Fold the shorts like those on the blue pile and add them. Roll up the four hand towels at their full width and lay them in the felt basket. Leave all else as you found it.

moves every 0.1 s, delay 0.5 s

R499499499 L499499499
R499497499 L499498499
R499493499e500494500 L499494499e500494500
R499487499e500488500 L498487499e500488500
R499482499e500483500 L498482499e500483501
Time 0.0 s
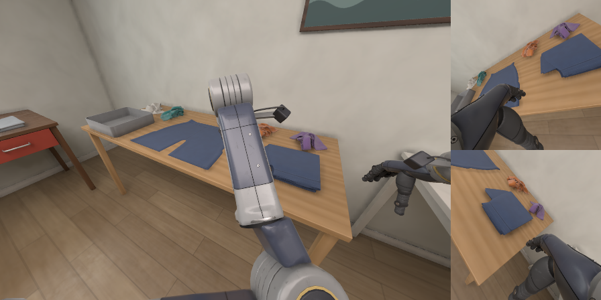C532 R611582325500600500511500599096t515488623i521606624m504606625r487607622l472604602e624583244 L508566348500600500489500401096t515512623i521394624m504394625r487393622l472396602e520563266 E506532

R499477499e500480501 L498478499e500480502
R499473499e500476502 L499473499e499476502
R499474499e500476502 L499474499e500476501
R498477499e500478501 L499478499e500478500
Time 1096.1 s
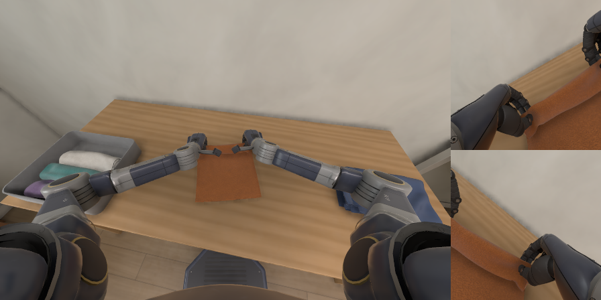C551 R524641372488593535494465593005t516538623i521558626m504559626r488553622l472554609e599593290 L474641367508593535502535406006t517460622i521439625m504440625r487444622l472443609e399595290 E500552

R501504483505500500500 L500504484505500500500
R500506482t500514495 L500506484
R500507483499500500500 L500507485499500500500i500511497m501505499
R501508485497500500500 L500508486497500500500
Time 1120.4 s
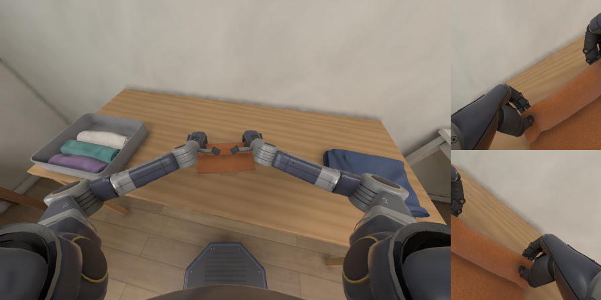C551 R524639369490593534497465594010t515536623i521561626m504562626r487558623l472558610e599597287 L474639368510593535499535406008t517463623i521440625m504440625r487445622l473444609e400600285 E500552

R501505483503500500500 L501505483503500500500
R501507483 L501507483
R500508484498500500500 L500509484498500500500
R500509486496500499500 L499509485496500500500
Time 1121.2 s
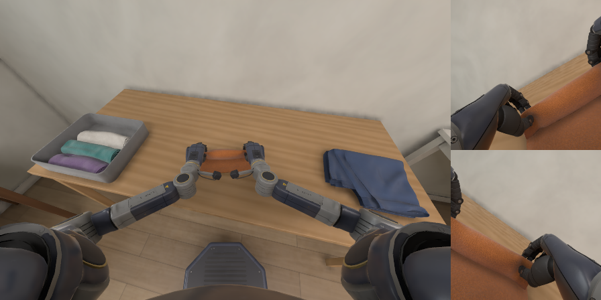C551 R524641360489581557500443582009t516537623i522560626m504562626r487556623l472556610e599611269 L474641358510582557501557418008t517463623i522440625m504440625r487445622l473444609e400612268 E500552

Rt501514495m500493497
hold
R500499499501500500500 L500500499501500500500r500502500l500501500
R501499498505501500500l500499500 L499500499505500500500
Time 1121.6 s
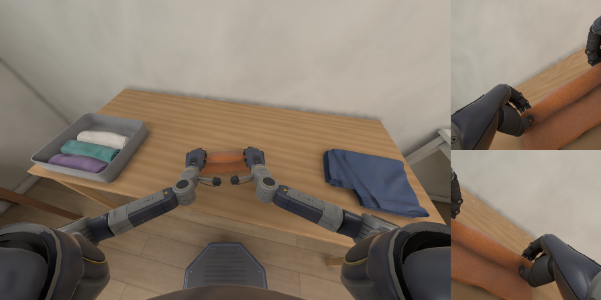C551 R524645354489584553499446584009t516536623i522560626m504562626r487556623l472556610e600611267 L474645352510584554501554416008t517463623i522440625m504440625r487445622l473444609e399613266 E500552

R501500498509501500500 L499500498508499500500
R502499499510501501500 L499499498510499500500e501504493
R502499499509501501500 L498499499509499500500
R501499499501500500500t501513496 L499499500501500500500t500488496i499509497
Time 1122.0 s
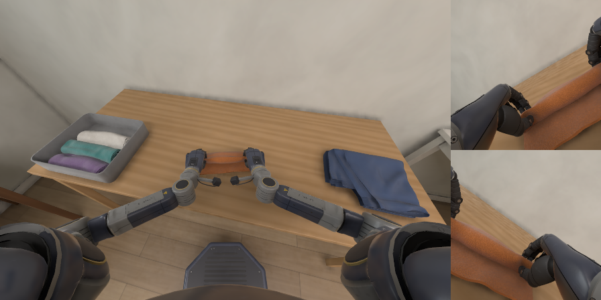C551 R524645353489584552499447585009t516536623i522560626m504561626r487556623l472556610e600611267 L474645352510584553501553415008t517463623i521441626m504440625r487445622l473444609e399612266 E500552

R501499500492499499500t501512496 L499499500492501500500t500489496
R501498500488499499500 L499499500488501500500t499490497i499508497m500504499
R500498500487499499500t501512496i499491497 L499499500487501500500t499490497
R501499500488499499500t500509498i499493498m500495498r500499499l500502500 L500498499488501501500t499493498i500506498m500503499r500499500l500498500
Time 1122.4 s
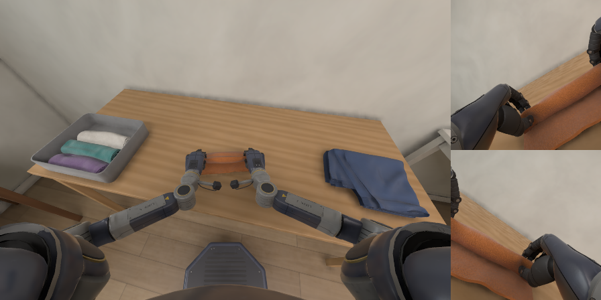C551 R524645353489578561501438579009t516537623i522560626m504561626r487556623l472555610e599613264 L474644352509578561502562421008t517463623i521440626m504440625r487446622l472445609e400614263 E500552

R501499499490499499500t500503500i499497499m500497499r500502499l500505500 L500498499489501501500t499498499i500502499m500501499r500496500l500495500
R501499498490500499500t499499500i500500499m500499499r500504499l500506500 L499499499490501501500t498501500i501500500m500499500r501494500l500494500
R500499499490500499500t499498500i500502500m500501500r501506499l500506500 L499499499490501500500t498504500i500498500m500498500r501493500l500493500
R500499499491499499500t499498500r501506500l501505500 L499499499491500500500i500498500m500498500
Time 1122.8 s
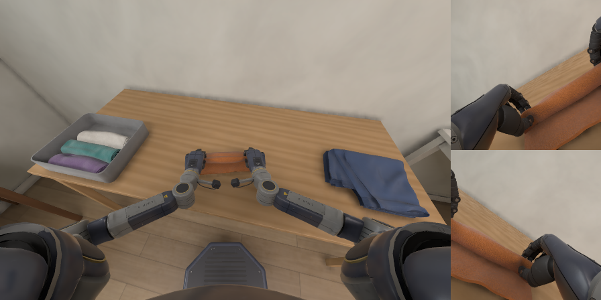C551 R524644353489583555500444583010t516536623i522560626m504561626r487556623l472555610e600612265 L474645352510583556501556417008t517463624i521440626m504440625r487446622l472445609e399613265 E500552

R500499499492499500500i499502500r500503500 L500499499492501501500t499502500i499498500
R500499499492499500500t499501499m501500499 L500499499492501501500
R500499499492499499500t499499499i499503499m501502499r500501500l500502500e501487515 L500499499492501500500t500502500i500497500m500497500r500498500l500498500
R500499499491499499500 L500500499491501500500l500498500
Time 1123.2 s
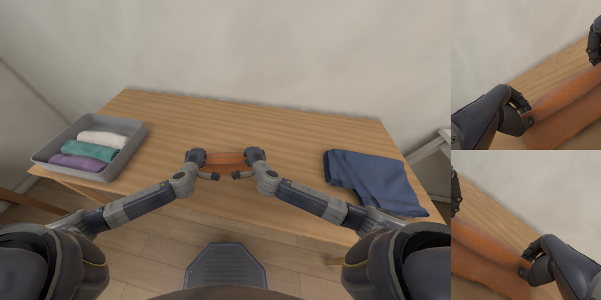C551 R524645353490591541498459591012t516533625i521560626m504561626r487558622l472559610e601607271 L474645351510591541499541409011t516466624i521440625m504440625r487443622l472441609e398609270 E500552

R500499499489499499500t500497499i500505499m500504499r500504500l500504500 L500500498489501500500t500503500i500495500m500495500r500496499l500496500
R500499499489499500500t500497500i501503501m500504500r500503500 L501499498489501500500i500498500
R499499498491499500500t500498500i501501500m500502500 L501499498491501501500m500497500e501488515
R500498498494500499500t500500501i500502501r500498500l500498500 L500498499494500501500
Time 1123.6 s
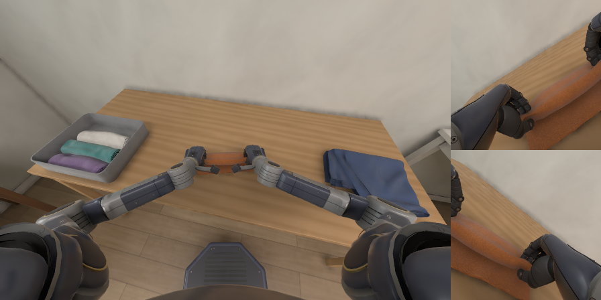C551 R524645352490595528496472596017t515530625i521562626m504562626r487563622l473564610e602603277 L474645351509596528498528404017t515469624i521438626m504438625r488438622l472436609e397606276 E500552

R500496499497500499500t501506499i500499499m500499500r500496500l500497500 L500497499497500500500l500499500
R500496499498500500500t501510498i500497499m500498500 L500496499
R500496499l500498500 L500495499499500500500
R500495500t500504499i500499500 L500495499m500501500
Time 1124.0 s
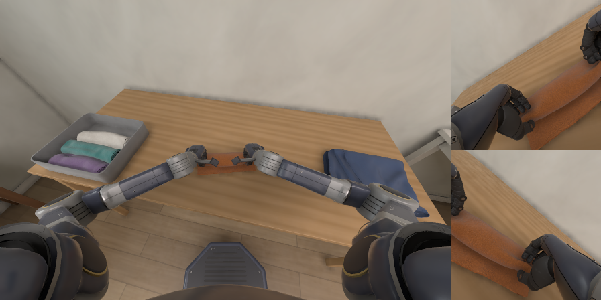C551 R525645352491598515495485599022t515528624i520566624m504565625r488565622l473567610e602598283 L474645350510598515497515401023t515472624i521434626m504434625r488435622l472433609e397602281 E500552

R500494500501500500500t500499501r500499500 L500495500501500500500
R500495500502500500500t500498501l500499500 L500495500
R500495500t500498501i500501501 L499494501501500500500t500501500i500499500r500499500l500499500
R500493503499500500500t500497500r500501500l500501500 L499493504500500500500
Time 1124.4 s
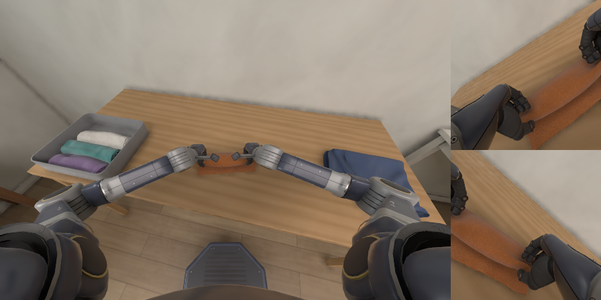C551 R524644351491599506494493600020t515531623i521566625m504566625r488563622l473566610e602595285 L474644349509599507496507400025t515473624i521434626m504432625r488433621l472431609e397599284 E500552

R500492508498500500500t500495500i500502500m500502500r500504500l500504500 L500492507498500500500t500502500i500498500m500499500r500498500l500498500
R500492510497500500500t500493500i500502500r500506500l500506500e498488512 L500492509497500500500
R500492509497499500500t500495501m500503500l500505500 L501492509497501500500
R500494505r500503500 L500495505
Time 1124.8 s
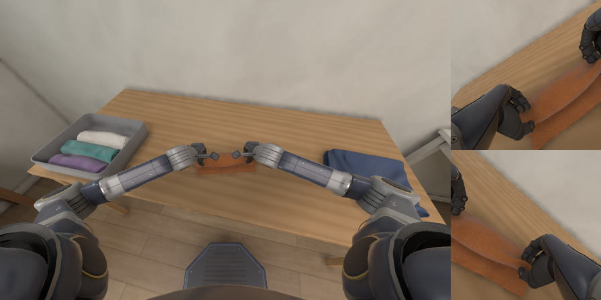C551 R524642351491599507495492600017t515533623i521565625m504566625r488562622l473564610e602595286 L474642350509599507496507400025t515473624i521434626m504433625r488433621l472431609e397598284 E500552

R499497500499500500500
hold
L500499499
R501501500t500496500i500504500m500503500r500504500l500504500 L500500500499500500500t501504500i500496500m500496500r500496500l500496500
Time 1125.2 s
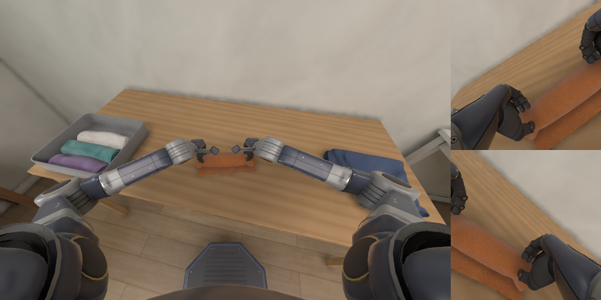C551 R524639354491599504495495600023t515529624i521567625m504567625r488565622l473567610e601592289 L474639353509599504496505400027t514474624i521432626m504432625r488432621l472430609e398596287 E500552

R501507507495500499500t500490500i500510500m500509500r500510500l500510500 L500506507494500500500t501509500i500490500m500490500r500490500l500491500
R500513513489499499500 L500512514489501501500i500491500
R499515517486499499500 L501515517486501501500t500506500e514489522
R500514516487499499500t500499500i500501500m500501500r500501500l500501499 L501515515487501500500t500501500i500499500m500499500r500500501l500499500e514490520
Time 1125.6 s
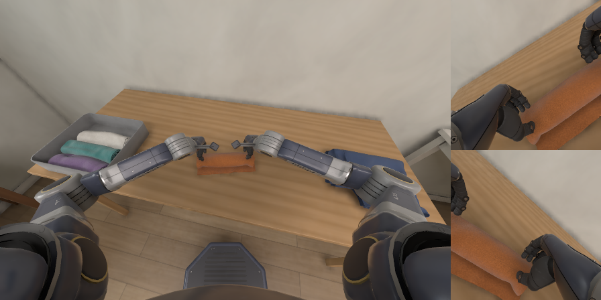C551 R524638355491600502494497600027t515526625i521568625m504568625r487568622l473570610e601590291 L474638354509600503496503400028t514475624i521432626m504432625r488431621l472429609e398595289 E500552

R500512509491499500500i500499500r500499500 L501512509491501500500i500501500m500501500r500501500
R500511502495499500500t500503500i499500500m500501500r500497500l500498500 L500511502495501500500i500502500m500502500r500502500l500501500
R500512498496500500500t500501500i500498500m500499500r500499500l500499500 L500512498496500500500t500499500
R500512498496500500500i500499500 L500512498496500500500
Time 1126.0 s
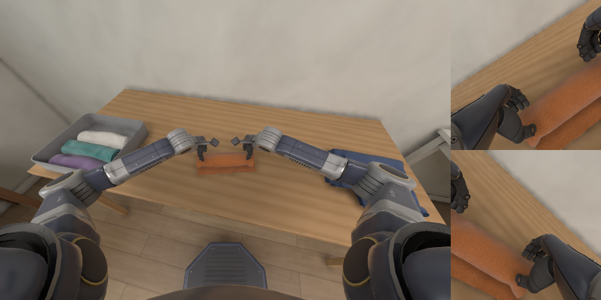C551 R524641358492599494493506600042t515518625i521576625m504575625r487576622l472578610e598589294 L474641357508599494495494400043t515481625i521424626m504424625r488423621l472422609e400593293 E500552

R500508499 L500508500
R500504500499500500500 L500504500t499499500
R500503499
Rm499501501
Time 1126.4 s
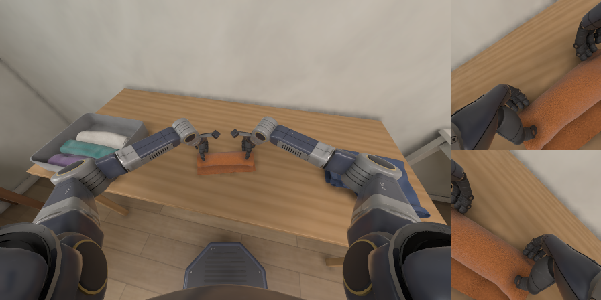C551 R524647362493597479492521597044t515517625i521577625m504577625r487577622l472579609e593588298 L474646361508597479494479402045t515483625i521423626m504423625r488423621l472421609e405591297 E500552

Rt499502500i500498500m499499501r500498500l500498500 L500503499500500501500t500496500i500502500m500502500r500502500l500503500
Rt500506499i500497500r500495500l500494500 Lt500493499i500504499m500501500r500506500l500507500
R501503499499500499500t501513498i500494499m500498500r500495500 L500502499499500500500t501487498i500507499m500503500
Rt501519496i500491498m500496499r500495500l500495500 Lt501481496i500509498m500504499r500505500
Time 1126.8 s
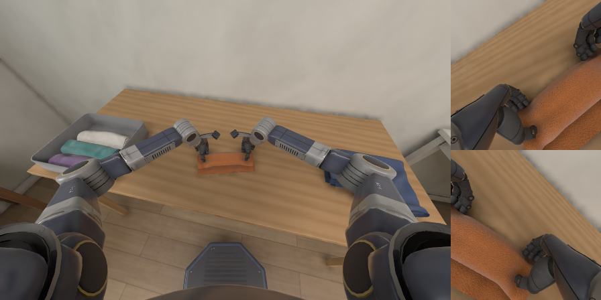C551 R524649363493597475492524597042t515518624i521576625m504575625r487576622l472578609e592589300 L474649361508596475494475403044t515483624i521424626m504424625r488424621l472421609e406592299 E500552

R501503499499500500500 L499503500500500500500i500508499m500504499l500502500
R500503499498500500500t500515497i500493499m500496500r500497500l500497500 L499503500499500500500t501484497i500507499m500504499r500503500l500503500
Rm500496500r500497500l500497500 Lm500504500r500504500
R501503500498500500500t500511498i500494500r500497500 L499503500499500501500t500488498i500505499m500504500l501503500
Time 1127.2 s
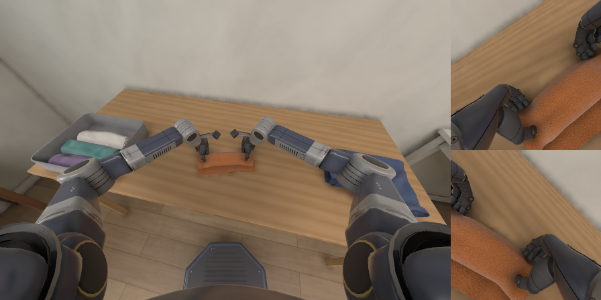C551 R524649363493596475492525597040t515519624i521574625m504574625r488574622l472576609e592589300 L474650361507596474494475403042t515483624i521426625m504425625r488426621l472424609e407591299 E500552

R501503499498500500500t501511497i500493499m500496499r500496500l500497500e498497503 L499503500499500501500t500487497i500505499r500504500l501503500
R501503499498500499500t501512497i500493499m500495499r500496500l500497500 L499503500498500500500i500506499m500504499l500503500
R501503499498500499500i500493498 L499503500498500500500t500487497r500503500l500503500
Rt500512497 Lt500487497
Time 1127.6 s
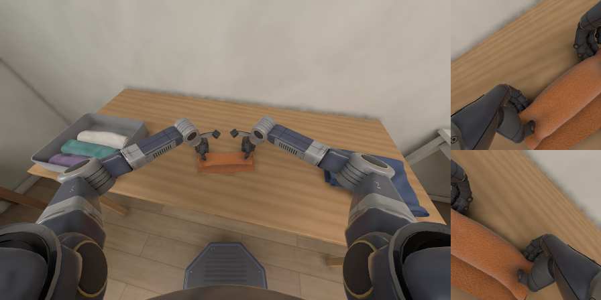C551 R524650363493596472492527596025t516529623i521568624m504571624r488570622l472571609e591588301 L474649361508596472493473404028t516474623i521433624m504429624r488430621l472429609e407591300 E500552

Ri500493499m500496500r500498500l500498500 L499503500t500486497i500505499m500503500r500502500l500502500
Rt500512497 Lr500502500
Ri500493499r500498500 Lm500503500
Rt500513496i499492498m500495499r500497500l500498500 Lt499486496i499506499m500504499r500503500l500502500
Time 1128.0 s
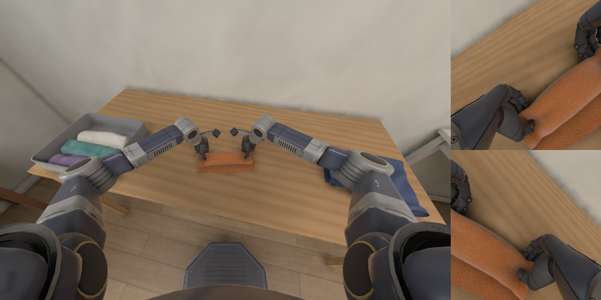C551 R524650363493595470491529595022t516531623i521567625m504569624r487567622l472568609e590587302 L474650361508595470493471405023t517472623i521436624m504432625r488434621l473432609e408591300 E500552

Rt500513496r500497500 Lt499485496
Ri499493498m500496499l500498500
Rr500498499 Lm500504499r500502500l500501500
Rr500498499 Lt499485496i500506498r500502500l500501500
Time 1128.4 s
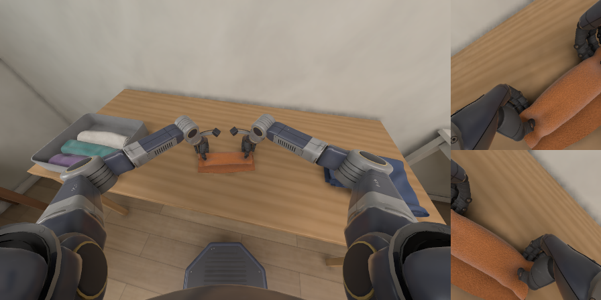C551 R524650363493595469492530595019t516532623i521565625m504567625r488564622l472565609e590587302 L474650361508595468493469405020t517471623i521438624m504434625r488436622l472435609e408591301 E500552

Ri500493498m500497499 Ll500502500
Lr500502500
L499503499501500501500t499484495m501504499
R501500497505500500500l500499500 L499500498505500501500i500506498
R501497496509501500500i500494499 L499497496510499500500r500502499
R500495495511501500500t500513496r500498500 L499495495512499500500m500503499
R500494494512501501500 L499494495512499500500i500507498e489503489
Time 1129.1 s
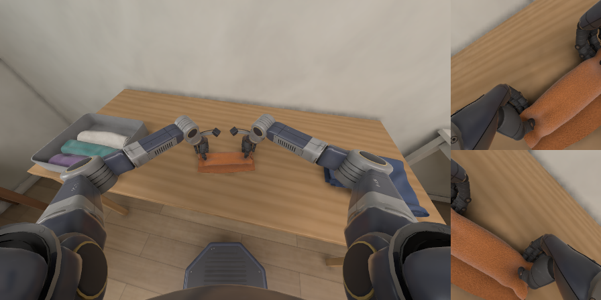C551 R524650363493595469492530595014t516534623i520562624m504564624r487561622l472562609e590587302 L474650361508595468493469405017t517470624i521439624m504436624r488439622l472438609e408591301 E500552

R500493495512501501500i500494498m500497499r500498500 L500493495512499500500t499486496
R500492495512501501500l501499500 L500492495512499499500
R500491492513501501500t500511497i500493498r500498500 L500491493513499499500l500501500
R500490490513501501500e510507486 L500490490514499500500m500504499r500502500
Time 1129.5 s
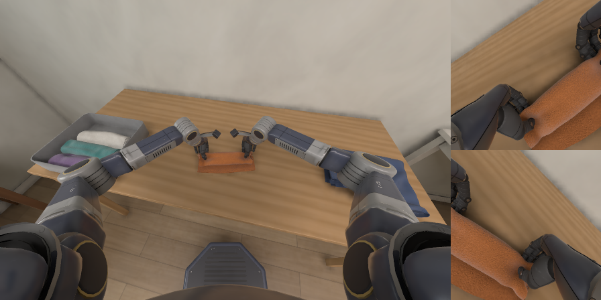C551 R524649362493597475492524597013t516534623i521561624m504563624r487561622l472562609e592588300 L474649360508597475493476403015t517468623i521439624m504437625r488440622l472439609e406592299 E500552

R500489489513501501500m500497499e509507486 L500489489513499500500
R500489489514501501500i499492498m500496500r500498499l500499500e507509485 L500489489513498499500t499488496
R500491489514501501500t500511496e505514482 L500491489514498499500
R500494488514501501500m500495499l500499500e503517480 L500494488514499499500i499509498
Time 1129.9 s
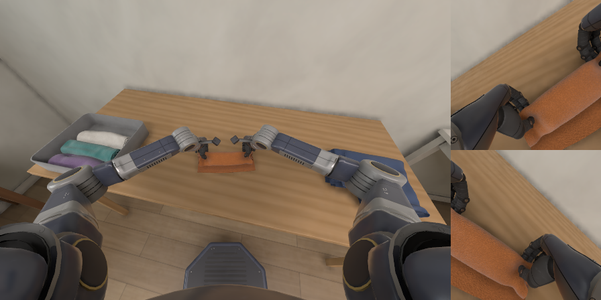C551 R524646361492599493493507600010t517537622i521561625m504563624r487560622l472561609e597590294 L474646359508599493495493400013t517466623i521439625m504437625r487441622l472439609e402594293 E500552

R500495488514502501500i500491497r500498500l500498500 L500495488514499500500t500488496
R500495488514502501500t500511496m501495498 L500495488514499500500l500501500
R501497488513501500500 L500497488513499499500t500487496m500505498r500502499e499512479
R501500489513501500500 L500500489513499499500i500509497e499511480
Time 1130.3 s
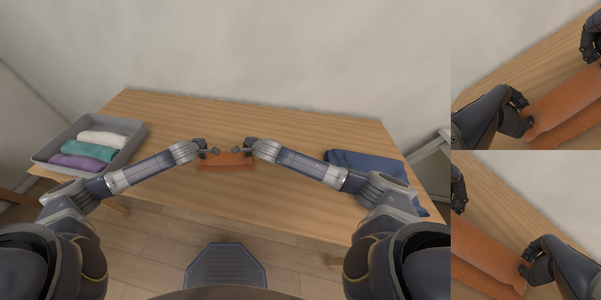C551 R524641358490599513495486599009t517538623i521561625m504563624r487559622l473560609e601594288 L474641356509599513497513401013t517465623i521438625m504437625r487441622l472440609e398598286 E500552

R500501489512501501500 L500501489513499500500r500503500e501511480
R500501488512501501500t500511496 L500501489512499500500i500510497l500501500
R500502486509501500500 L500501486509499500500
R500504484506500500500 L500503483505499500500
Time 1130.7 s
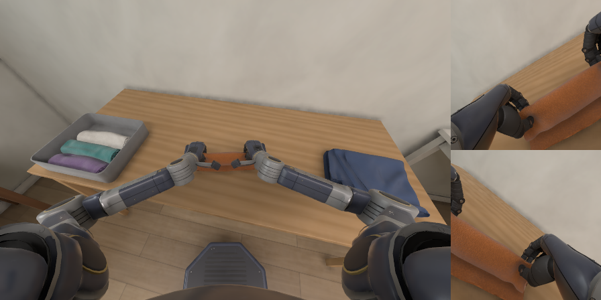C551 R524638354489593534498466594008t517538623i521561625m504562625r487558622l473558609e602602278 L475638352510594534499534406012t517465623i520439625m504438625r487441622l472440609e397605276 E500552

R500506483 L500506482503500500500
R500507482 L500508483501500500500
R501508483498500500500 L500509484498500500500
R501509485496500500500 L500509485496500500500
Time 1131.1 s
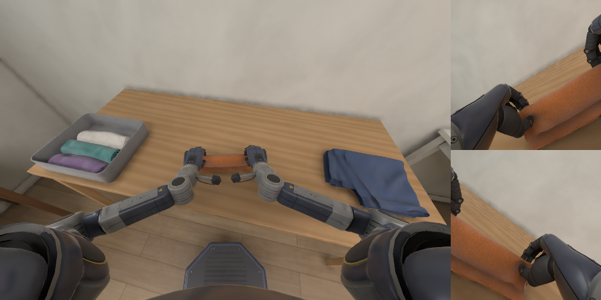C551 R524638350489587549499451587007t517539623i521561625m504562625r487557622l473558609e602608267 L475638348510586549500550413011t517464623i521439626m504438625r487442622l472441609e397610267 E500552

R501508487496500500500 L500507487496500500500t500487496
R500505489 L500505489497500500500m500505499
R500503494499500499500
R500501498 L500501498r500502499l501501500
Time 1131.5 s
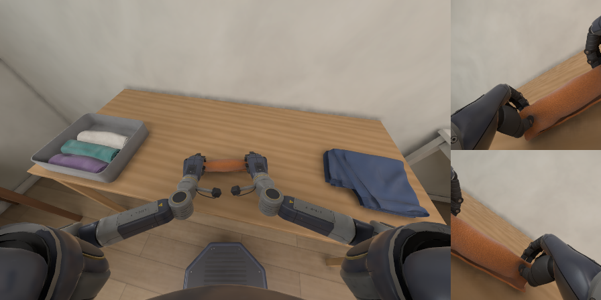C551 R524641343489582556499444583007t517539622i521561625m504562625r487557622l473558609e603610261 L475641341510582556501556417010t517464623i521439626m504439625r487443623l472442609e396611262 E500552

R500500499499500500500 L500500499t500486495i500511496r500503499
Lm501505498
hold
R501500499501500500500
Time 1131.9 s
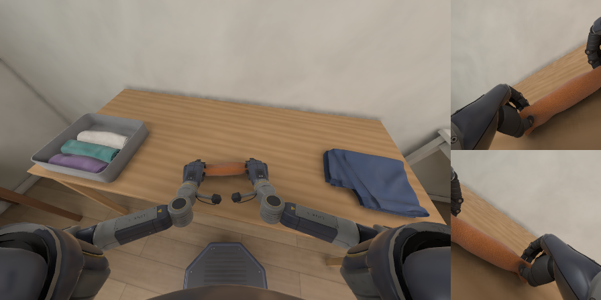C551 R524644337489585552499448585007t517539623i521560625m504562625r487557622l473558609e604609260 L475644335510585552501552415010t517464623i521439626m504439625r487443623l472442609e395611261 E500552

R501500499505501500500 L499500499505500500500
R501500499510501500500 L499500499510499500500
R501500498512501501500 L499500498512499500500
R501500498510501501500 L499499498510499499500
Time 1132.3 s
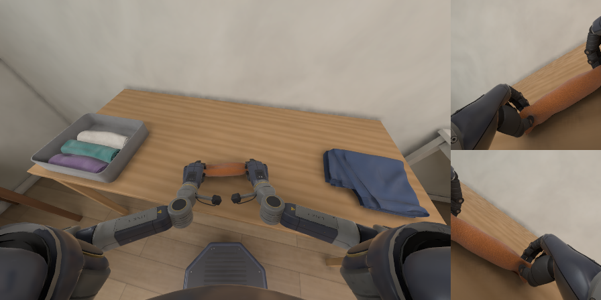C551 R524644337489585551499449586007t517539623i521560625m504562625r487557622l473558609e604609260 L475644335510585551501552414010t517464623i521439626m504439625r487444622l473443609e395611261 E500552

R501499499501500500500 L499499499501500500500
R501499501492499499500 L499500500492501501500
R501498501488499499500 L499499500488501501500
R500498500487499499500 L499498500487501500500t499488496i499510497
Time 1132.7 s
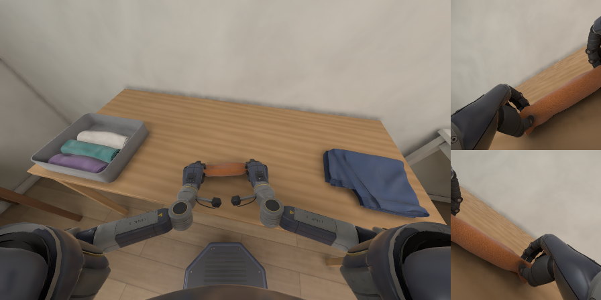C551 R524644337490581557500442582007t517539623i521560625m504562625r487557622l473558609e604610258 L475644335510581558502558418010t517464623i522439626m504439625r487444622l473443609e395611260 E500552

R501499499488499499500t500509497i499493498 L499498499488501500500t499490497i499509498m500504499
R501499499489499499500t500508497m500496499 L500499499489501501500t499491497i499508498
R500499499490500500500 L500499499489501501500t499492498i499507498m500503499l500501500
R500500499490500500500t500508497i500494498e501494512 L499500499490501500500t499492498i499506498
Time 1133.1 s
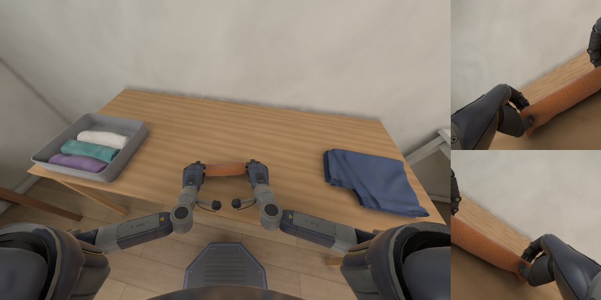C551 R525644337490580559500440580007t517539622i521560625m504562625r487557622l473558609e604610258 L474644335510580560501560420010t518464623i522439626m505439625r487444622l473443609e395611259 E500552

R501500499491499499500t499505498i500496499m500498499r501500500l500501500 L499500499491501500500t499495498i499504498m500502499r500499500l499499500
R501499499492499499500t499499500i500499500m500499500r500503500l500504500 L499499499492501501500t498499499i500501499m499500500r500496500l500495500
R500499499492499499500t498495501i500502500m500501500r500505500l500506500 L499500499492500501500t498502500i500499500m499498500r500493500l500492500
R500499499492499499500t498493501i500504500m500503500r500507500l500507500 L500500499491500500500t498503500i500496500m500496500r501492500l500492500
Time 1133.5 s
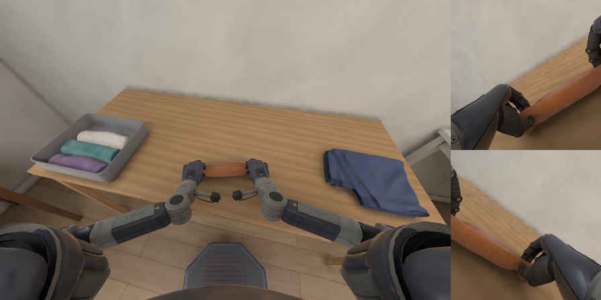C551 R525644336490589544498456590008t517538623i521560625m504561625r487557622l473558609e604609261 L474644335510589544500544410010t517465624i522440626m505440625r487445622l473443609e395610261 E500552

R500500499490500499500t499494501i500505500 L500500499490501500500t499503500i500496500l500494500
R500500499489500500500t499494500i500506500m499505500r500505500l500505500 L500500499489501501500t499504500i500495500m500495501r500495500l500495500
R500500499489499500500t500497500i500506500 L500500499489501501500t500504500i500495500m500496501
R500499498491499499500t500499500i500505501m499504501 L500499498491501500500t500502500m500496501
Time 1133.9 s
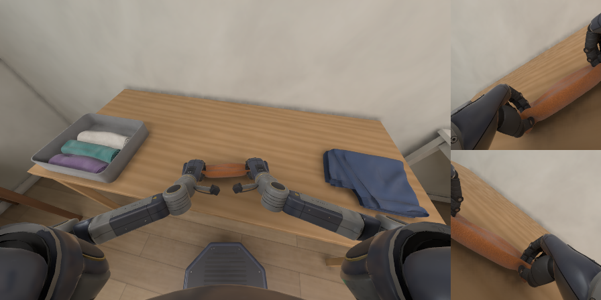C551 R525644336490594531497468595009t516536623i521560625m504561625r488558622l473559609e605606265 L474644334510594531498532405012t516467624i521440625m504440625r487444622l472442609e395609264 E500552

R500498499494499499500 L500498498494501500500m500497500
R500497499497500500500r500501500l500501500 L500497499497500500500r500499500l500499500
R500497499498500500500m500501500 L500497499498500500500
R500496500 L500496499
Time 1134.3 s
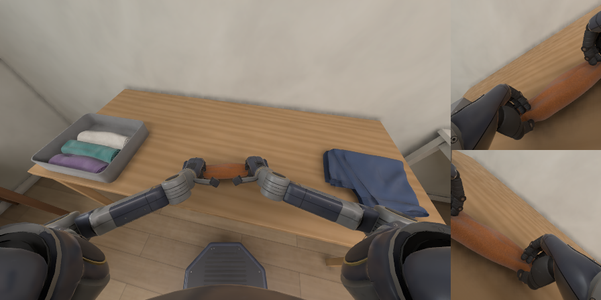C551 R525645335490598517496483598021t515528624i521564625m504565625r487565622l473566609e604604271 L474644334509598517497517402021t515471624i521435625m504436625r488436622l472434609e396608269 E500552

R500496500m500500499 L500495500i500501500
R500495500501500500500i501500500m500499500 L500495500501500500500m499500500
R500495500 L500495500502500500500i500502500m499501500e499498503
R500494501502500500500t500499500i500499500l500501500 L500495500i500501500m500501500r500499500l500499500e499497504
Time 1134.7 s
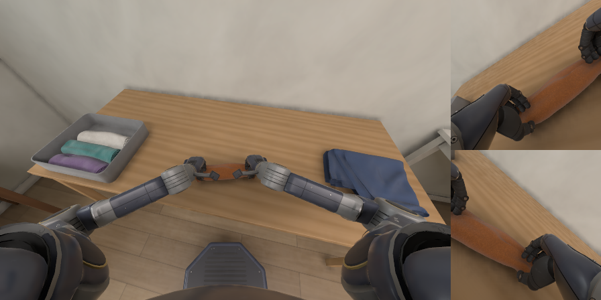C551 R525644334491599507494493600026t515527624i521568626m504568626r487567622l473568609e604602274 L474644333509599507496507400027t515473624i521432625m504432625r487434622l472432609e396607272 E500552

R500493504500500500500 L500494504499500500500
R500492507498500500500t500498500i499500500m500501500r500501500l500502500 L499492508498500500500t500501500i500499500m501500500l500498500
R500492509496500500500l500501500 L499492509497500500500r500499500
R500492508496500500500 L500492508497500500500
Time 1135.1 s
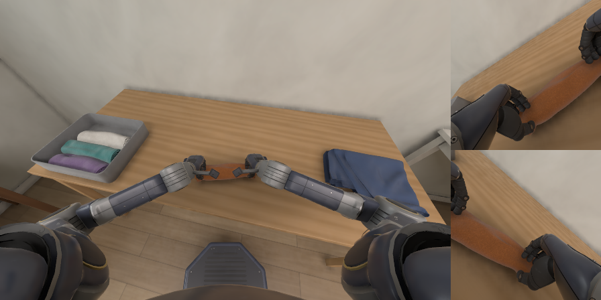C551 R525642334491599506494493600026t515527624i521568626m504568625r487567622l473569609e604602275 L474642333509599506496507400027t515473624i521432625m504431625r487433622l472431609e396606273 E500552

R499495504 L500494505
R499498501
R500499499 L501499499500500500500
hold
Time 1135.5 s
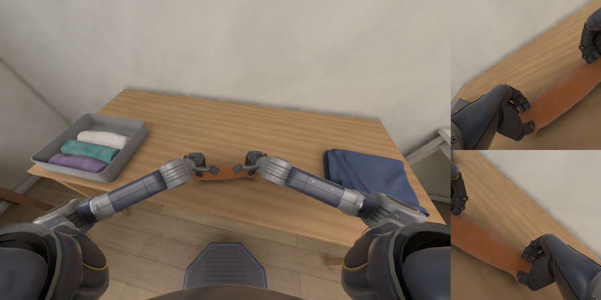C551 R525639337491599506494493600026t515526624i521568626m504567625r487567622l473570609e604601277 L474639335509599506496506400026t515473624i521433625m504432625r487432622l472430609e396605276 E500552

L500500499
Rt500497500i500504500m500503500r500504500l500504500 Lt500504500i500496500m500496500r500496500l500496500
R498499501t500493500i500507500m500507500r500508500l500508500 L502498500t500507500i500492500m500492500r500493500l500493500
R496497502t500497500i500503500m500503500r500503500l500503500 L503497501499500500500t500503500i500496500m500496500r500497500l500497500
